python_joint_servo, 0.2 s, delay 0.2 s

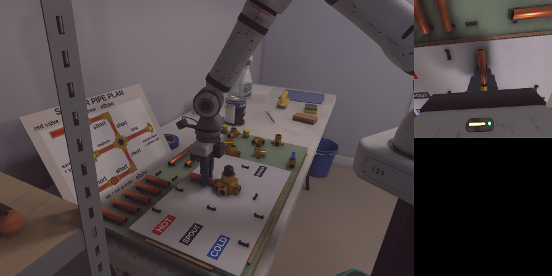R joints 42 50 104 1 27 16, 452 -354 72, 0 1 -100, -85 -52 0, 14. Torso joints 548. Base. Camera 832 246 509, -49 -77 -40, -85 52 3
arm.servo_j([0.736, 0.867, 1.809, 0.009, 0.474, 0.281])
arm.gripper.move(0.014)
torso.move(0.548)
base.move(0.000, 0.000, 0.000)

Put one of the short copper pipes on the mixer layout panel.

arm.servo_j([0.729, 0.858, 1.839, 0.011, 0.457, 0.286])
arm.gripper.move(0.000)
